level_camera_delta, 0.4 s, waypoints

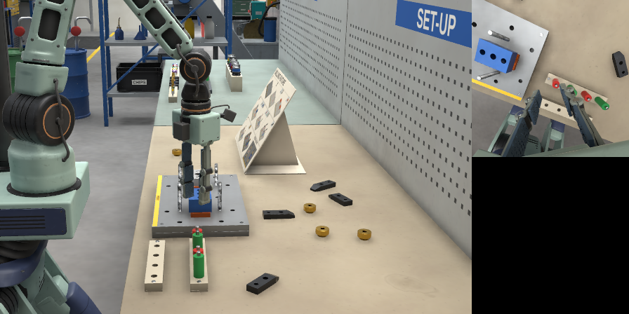R -83 491 1347, 0 100 1, 68 1 -73, 42. Base. Camera 630, 0 29 96, 100 -1 0

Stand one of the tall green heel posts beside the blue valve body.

R503519435500489500500 B500500500
